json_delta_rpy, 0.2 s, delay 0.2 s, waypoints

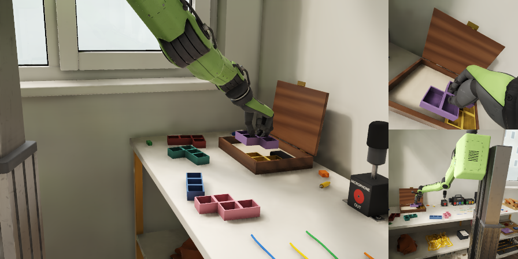R 476 -577 830, 15 0 -99, 26 -96 4, 2, tips 15 39 125, 24 55 126, 6 56 125, -10 42 56. Base. Camera -696 -394 1154, 97 0 -25, 1 -100 2

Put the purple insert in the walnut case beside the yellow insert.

{"arm": {"position": {"x": 7.3, "y": 3.2, "z": -14.1}, "rotation": {"roll": 1.1, "pitch": -0.2, "yaw": 0.5}, "grip": 0.00, "thumb": {"thumb_x": 2.3, "thumb_y": 15.3, "thumb_z": -5.5}, "index": {"index_x": -1.8, "index_y": -8.0, "index_z": -2.9}, "middle": {"middle_x": -0.4, "middle_y": -6.7, "middle_z": -2.9}, "ring": {"ring_x": 0.0, "ring_y": 0.0, "ring_z": -0.1}}}
